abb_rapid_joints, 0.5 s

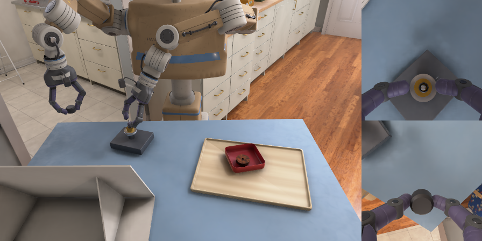R joints 132 13 -146 69 -62 52 -172, 491 -294 151, 0 0 -100, 66 -75 0, 22, tips 0 -20 145, 0 19 146. L joints 111 -9 -111 74 -42 6 -143, 479 -116 92, 32 -46 -83, -82 -57 0, 29, tips 0 24 130, 0 -22 130. Torso joints 468. Base. Camera 1201 187 609, -81 -14 -56, -13 99 -5
T_ROB_R: MoveAbsJ [131.7,12.8,-146.2,68.8,-61.9,51.8,-171.7], vmax, fine, tool0;
T_ROB_R: g_MoveTo 22.1;
T_ROB_R: Set_thumb [0.0,-19.6,145.2];
T_ROB_R: Set_index [0.0,19.1,146.2];
T_ROB_L: MoveAbsJ [111.5,-9.4,-110.9,73.9,-42.4,6.2,-143.2], vmax, fine, tool0;
T_ROB_L: g_MoveTo 29.3;
T_ROB_L: Set_thumb [0.0,23.8,129.6];
T_ROB_L: Set_index [0.0,-22.1,130.3];
Set_torso [468.3];
Set_base [0.0,0.0,0.0];

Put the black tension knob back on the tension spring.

T_ROB_R: MoveAbsJ [131.7,11.9,-144.8,69.3,-62.1,51.4,-170.2], vmax, fine, tool0;
T_ROB_R: g_MoveTo 7.2;
T_ROB_R: Set_thumb [0.0,-4.4,139.2];
T_ROB_R: Set_index [0.0,-3.8,136.6];
T_ROB_L: MoveAbsJ [119.3,1.3,-107.4,89.9,-47.8,3.5,-133.3], vmax, fine, tool0;
T_ROB_L: g_MoveTo 28.1;
T_ROB_L: Set_thumb [0.0,22.3,129.6];
T_ROB_L: Set_index [0.0,-22.0,130.3];
Set_base [0.1,-0.1,0.0];
